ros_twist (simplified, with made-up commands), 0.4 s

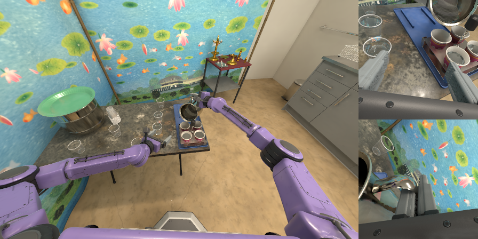R 788 -62 248, 74 63 -23, 39 -13 91, 8. L 533 116 150, 83 -35 -43, -39 -92 0, 94. Base. Head 2 47. Camera 132 3 718, 68 2 -73, 3 -100 0

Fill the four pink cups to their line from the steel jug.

right_twist: {linear: {x: -0.019, y: 0.009, z: 0.013}, angular: {x: -0.06, y: -0.11, z: 0.02}}
right_gripper: {position: 0.000}
left_twist: {linear: {x: 0.000, y: 0.000, z: 0.000}, angular: {x: 0.00, y: 0.00, z: 0.00}}
left_gripper: {position: 0.094}
cmd_vel: {linear: {x: 0.000, y: 0.000}, angular: {z: 0.000}}
head: {pan: 0.00, tilt: 0.00}
